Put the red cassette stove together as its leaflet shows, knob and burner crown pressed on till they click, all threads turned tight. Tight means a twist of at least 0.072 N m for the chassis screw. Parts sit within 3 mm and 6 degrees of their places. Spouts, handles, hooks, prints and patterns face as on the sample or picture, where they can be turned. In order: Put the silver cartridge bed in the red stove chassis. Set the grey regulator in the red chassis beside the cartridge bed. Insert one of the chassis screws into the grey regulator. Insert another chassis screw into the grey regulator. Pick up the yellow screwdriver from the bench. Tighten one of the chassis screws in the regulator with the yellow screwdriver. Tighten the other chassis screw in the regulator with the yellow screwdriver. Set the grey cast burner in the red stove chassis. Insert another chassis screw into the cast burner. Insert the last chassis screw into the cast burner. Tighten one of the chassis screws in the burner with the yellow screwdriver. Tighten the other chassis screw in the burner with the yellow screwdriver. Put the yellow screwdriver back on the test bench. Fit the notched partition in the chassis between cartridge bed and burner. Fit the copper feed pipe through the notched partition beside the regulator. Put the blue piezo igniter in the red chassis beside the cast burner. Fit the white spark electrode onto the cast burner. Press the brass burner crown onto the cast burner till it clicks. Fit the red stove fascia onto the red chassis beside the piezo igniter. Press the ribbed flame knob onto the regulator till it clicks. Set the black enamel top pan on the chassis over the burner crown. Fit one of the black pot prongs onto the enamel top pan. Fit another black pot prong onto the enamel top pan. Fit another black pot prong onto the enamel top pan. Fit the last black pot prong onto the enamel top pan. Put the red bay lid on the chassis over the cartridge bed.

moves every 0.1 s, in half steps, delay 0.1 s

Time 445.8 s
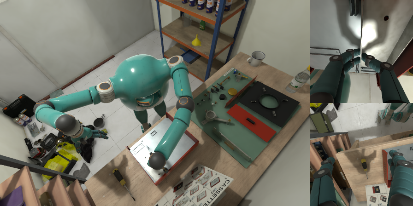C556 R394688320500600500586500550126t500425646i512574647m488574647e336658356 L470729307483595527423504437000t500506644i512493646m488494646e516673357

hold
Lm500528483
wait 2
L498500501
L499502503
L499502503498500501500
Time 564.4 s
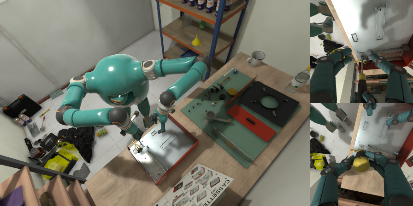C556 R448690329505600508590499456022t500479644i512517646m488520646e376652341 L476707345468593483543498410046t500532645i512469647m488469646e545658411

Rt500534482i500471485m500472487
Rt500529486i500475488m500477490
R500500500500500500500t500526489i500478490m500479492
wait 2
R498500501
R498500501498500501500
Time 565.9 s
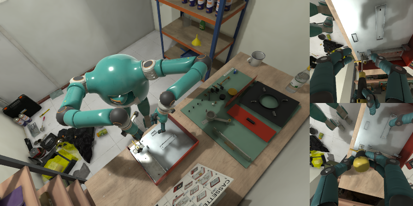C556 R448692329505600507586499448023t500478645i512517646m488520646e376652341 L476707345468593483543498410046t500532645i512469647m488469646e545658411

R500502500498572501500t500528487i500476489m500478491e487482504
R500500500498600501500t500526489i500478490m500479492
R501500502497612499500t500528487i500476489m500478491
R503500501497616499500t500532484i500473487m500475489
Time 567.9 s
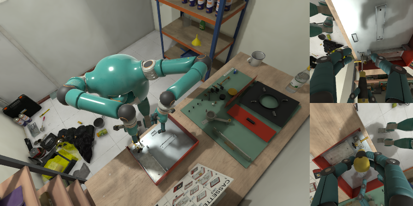C556 R448692329492600500491499600022t500479644i512517646m488520646e385632356 L476707345468593483543498410046t500532645i512469647m488469646e545658411

R498502501498614501500e507486516
R498502501498606501500
R500502500500566500500
R500502500500524500500t500534482i500471485m500472487
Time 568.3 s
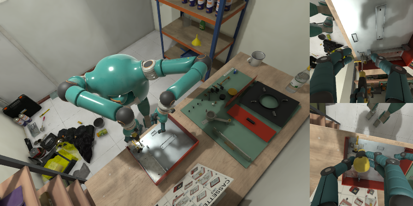C556 R448692329495600507567499574022t500479644i512517646m488520646e386629359 L476707345468593483543498410046t500532645i512469647m488469646e545658411

Rt500529487i500475488m500476490
Rt500529486
Rt500533483i500472486m500473488
Rt500536480i500469484m500471486
R499502498500498500500
R499498498500490500500
R500494500500484500500
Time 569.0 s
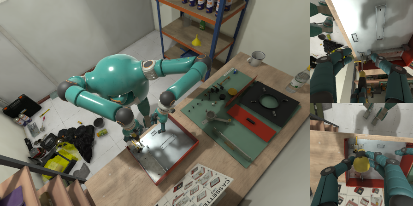C556 R448692329495600507568499574022t500479644i512517645m488520646e386629359 L476707345468593483543498410046t500532645i512469647m488469646e545658411

R500490500500482500500t500534482i500471485m500472487
R500490500500476500500t500529487i500475488m500477490
R500494500500444500500t500525489i500477490m500479492
R502496499502410499500
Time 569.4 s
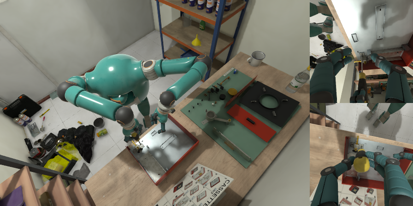C556 R448690329494600505553499585022t500478645i512517646m488520646e386630359 L476707345468593483543498410046t500532645i512469647m488469646e545658411

R502498499503396501500t500528488i500476489m500478491
R502500499502392499500t500532485i500473487m500475489e495506491
R503500501502392499500t500535481i500470485m500472487
R501498502500392500500t500536480i500469484m500471486
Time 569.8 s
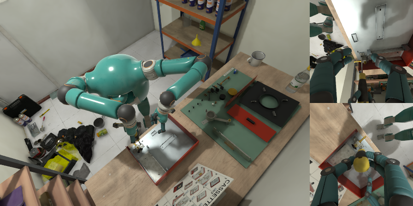C556 R448690328492600500477498597022t500478645i512517646m488520646e385632356 L476706345468593483543498410046t500532645i512469647m488469646e545658411

R500500500500394500500
R503498501502394499500
R501498502502392499500
R501500502502392499500e479508486
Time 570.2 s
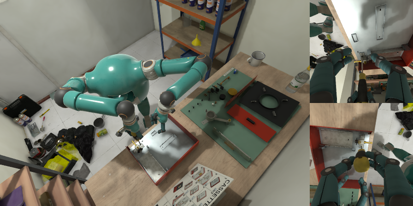C556 R448690328494600494419499559022t500479645i512517646m488520646e382633353 L476707345468593483543498410046t500532645i512469647m488469646e545658411

R500500500502394499500
R501500502502394499500
R501498502500392500500
R500500500500392500500
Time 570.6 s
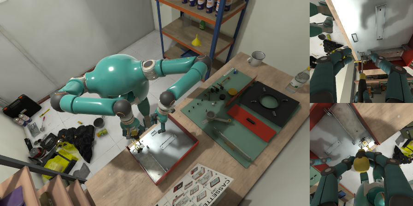C556 R449690329501600492404499472022t500479645i512517646m488520646e376638348 L476707345468593483543498410046t500532645i512469647m488469646e545658411

R498500501503392501500
R498500501503392501500e487520485
R500500500502392499500
R501498502502392499500
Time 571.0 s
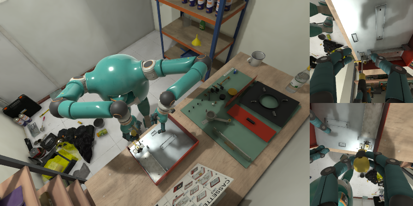C556 R448690329507600495455499411022t500479645i512517646m488520646e373643345 L476707345468593483543498410046t500532645i512469647m488469646e545658411

R498500501500394500500
R498500501500392500500
R498500501502392499500
R500500500502392499500e511518494
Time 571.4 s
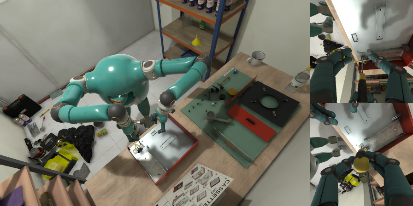C556 R448690329508600500524498403022t500479645i512517646m488520646e373647342 L476707345468593483543498410046t500532645i512469647m488469646e545658411

R499500498500392500500
R499500498500400500500
R500500500500438500500
R500500500500478500500
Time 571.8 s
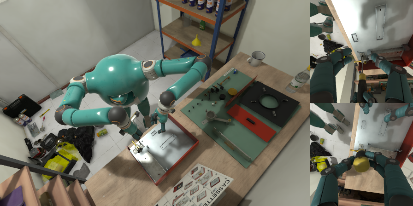C556 R448690329505600507589498454022t500479645i512517646m488520646e376652341 L476707345468593483543498410046t500532645i512469647m488469646e545658411

Rt500534482i500471485m500472487
Rt500529486i500475488m500477490
Rt500526489i500477490m500479492
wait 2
R501500502
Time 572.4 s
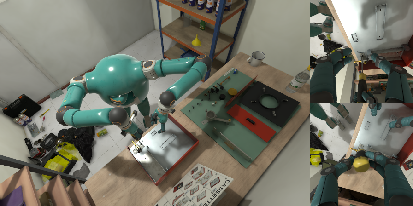C556 R448690329505600507591498458023t500478645i512517646m488520646e376652341 L476707345468593483543498410046t500532645i512469647m488469646e545658411

R499502503499500503500
R499504503
R501508502
R500510500500506500500
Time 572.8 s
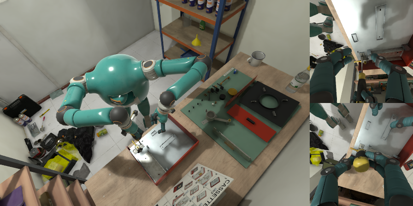C556 R448691330504600506591499458023t500478645i512517646m488520646e376652341 L476707345468593483543498410046t500532645i512469647m488469646e545658411

R500508500500514500500
R500502500500526500500
R502502499500540500500t500528487i500476489m500478491
R502502499500572500500
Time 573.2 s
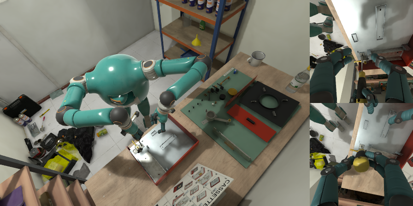C556 R448692329505600505581499441023t500478645i512517646m488520646e375652341 L476707345468593483543498410046t500532645i512469647m488469646e545658411

R502500499498600501500t500526489i500477490m500479492e485478507
R499500498498612501500t500528487i500476489m500478491
R500500500498616501500t500532484i500473487m500475489
R501502497498616501500t500535481i500471485m500472487e498472513
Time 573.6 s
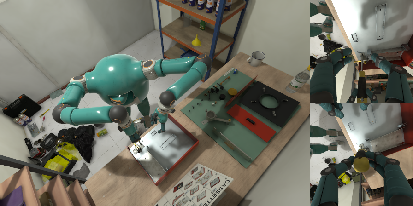C556 R448692329507600500513499401022t500478645i512517646m488520646e373647342 L476707345468593483543498410046t500532645i512469647m488469646e545658411

R501502497497616499500t500537479i500469483m500471486
R499500498499616498500t500536480
R499500498500616500500
R499502498498616501500e513470521
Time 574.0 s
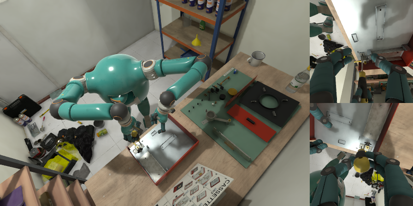C556 R448692329505600495432500426022t500479644i512517645m488520646e374642345 L476707345468593483543498410046t500532645i512469647m488469646e545658411

R500502500498616501500
R500502500498614501500
R497502499498616501500
R497502499498616501500
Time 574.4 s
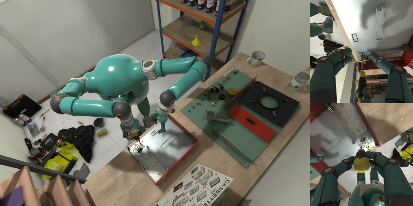C556 R448692328500600493400499494022t500479644i512517645m488520646e376638349 L476707345468593483543498410046t500532645i512469647m488469646e545658411

R497502499498616501500e522480522
R497502499499616503500
R498502501500616500500
R498502501498616501500
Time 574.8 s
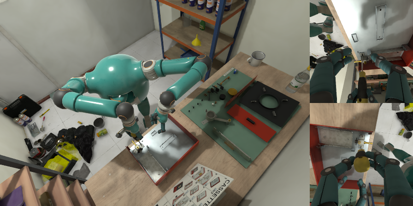C556 R448692328494600496432499573022t500479644i512517645m488520646e381634353 L476707345468593483543498410046t500532645i512469647m488469646e545658411

R498502501498616501500e516486518
R499502503498614501500
R499502503500614500500
R498502501500616500500
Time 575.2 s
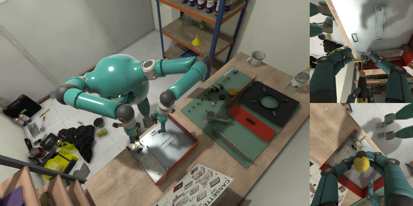C556 R447692329494600502523499597022t500479644i512517645m488520646e384630357 L476707345468593483543498410046t500532645i512469647m488469646e545658411

R500502500498608501500e508484518
R500502500499566503500
R501502502500524500500
R500502500500504500500t500533483i500472486m500474488
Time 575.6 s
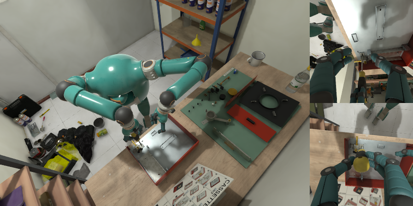C556 R448692329496600506568499573022t500479644i512517645m488520646e385628359 L476707345468593483543498410046t500532645i512469647m488469646e545658411

Rt500536480i500469483m500471486
hold
Ri500469484
hold
R498498501500490500500
R498494501500482500500
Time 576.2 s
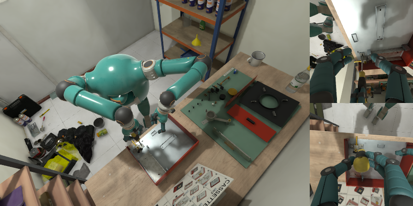C556 R448692329496600505568499573022t500479644i512517645m488519645e385628359 L476707345468593483543498410046t500532645i512469647m488469646e545658411

R500490500500480500500t500534482i500471485m500473488
R501490497500476500500t500529487i500475488m500477491
R502492499501444502500t500526489i500477490m500480492
R500496500503410501500
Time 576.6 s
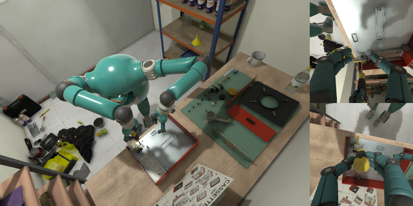C556 R447690329495600504552499585022t500478645i512517645m488520646e385629359 L476707345468593483543498410046t500532645i512469647m488469646e545658411

R501498497502396499500t500528487i500476489m500478491
R499498498502394499500t500532484i500473487m500475489
R500500500502392499500t500535481i500471485m500472487e491506490
R502500499502392499500t500537479i500469483m500471486
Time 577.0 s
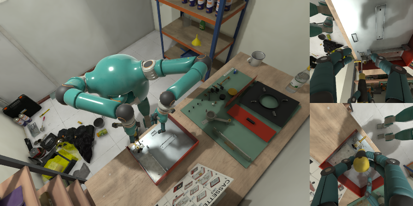C556 R447690329493600500477499597022t500478645i512517645m488519646e383632356 L476707345468593483543498410046t500532645i512469647m488469646e545658411

R502498499502392499500i500469484
R502500499502392499500t500536480
R502500499500394500500
R502500499500394500500
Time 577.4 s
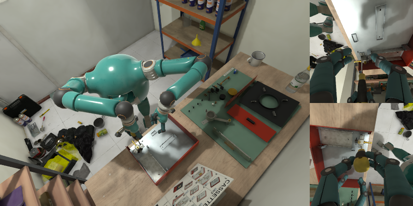C556 R448690328496600494413499550022t500479645i512517645m488520646e379635352 L476707345468593483543498410046t500532645i512469647m488469646e545658411

R501500502502392499500e482512485
R501500502502392499500
R501498502502392499500
R503498501502394499500
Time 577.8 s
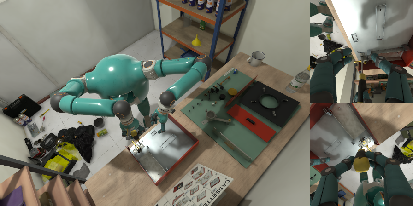C556 R448690328501600493404499471022t500479645i512517645m488520646e375638348 L476707345468593483543498410046t500532645i512469647m488469646e545658411

R501500502502394499500
R501500502500392500500e493518485
R500500500500392500500
R501500502502392499500
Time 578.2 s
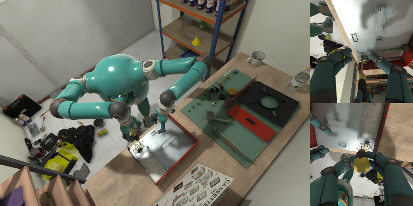C556 R448690329506600496455499411022t500479645i512517645m488520646e373643344 L476706345468593483543498410046t500532645i512469647m488469646e545658411

R498502501503392501500
R500498500500392500500
R501498502500392500500
R499500503500392500500e511516494
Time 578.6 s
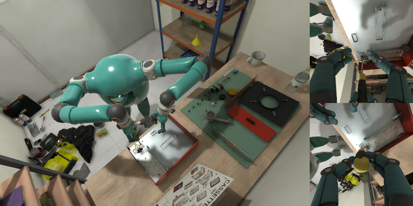C556 R448690329507600501534499406022t500479645i512517645m488520646e374649342 L476707345468593483543498410046t500532645i512469647m488469646e545658411

R498502501502392499500
R498500501502400499500
R500500500500438500500
R500500500500478500500
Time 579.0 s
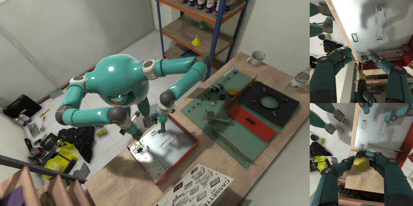C556 R448690329504600506589499454022t500479645i512517645m488520646e376652341 L476707345468593483543498410046t500532645i512469647m488469646e545658411

R500498500500496500500t500534482i500471485m500473488
Rt500529486i500475488m500477490
Rt500526489i500477490m500480492
hold
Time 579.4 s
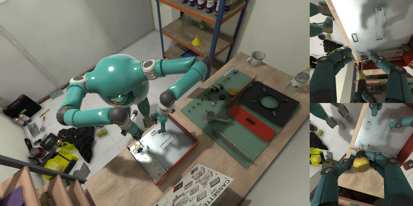C556 R448690329504600506591499458023t500478645i512517645m488520646e376652341 L476707345468593483543498410046t500532645i512469647m488469646e545658411

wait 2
R500502500
R500506500
R500510500
R500510500500506500500
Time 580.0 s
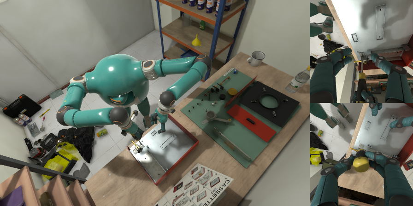C556 R448691329504600506591499458023t500478645i512517645m488520646e376653341 L476707345468593483543498410046t500532645i512469647m488469646e545658411

R500508500500514500500
R500504500500526500500
R500502500498540501500
R500502500498570501500t500527488e491480505
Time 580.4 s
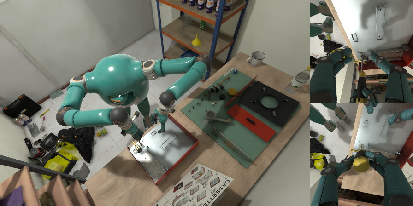C556 R448692329505600505583499445023t500478645i512517646m488520646e376653340 L476707345468593483543498410046t500532645i512469647m488469646e545658411

R502500499500600500500t500528487i500476489m500478492
R502500499500614500500
R500500500498616501500t500532484i500473487m500475490
R499500498498616501500t500535481i500471485m500473488
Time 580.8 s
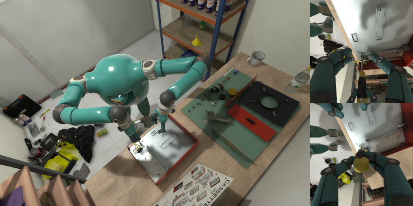C556 R448692329507600500513499401022t500478645i512517645m488519646e373648342 L476707345468593483543498410046t500532645i512469647m488469646e545658411

R500500500498616501500t500537479i500469484m500471486e498474513
R500502500498616501500
R502502499497616499500e508470518
R499500498500616500500
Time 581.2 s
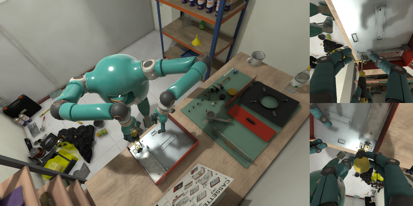C556 R448692329504600494432499426022t500479644i512517645m488520646e374642345 L476707345468593483543498410046t500532645i512469647m488469646e545658411

R499500498500616500500
R499502498498616501500
R500502500498616501500e518476522
R498502501498616501500
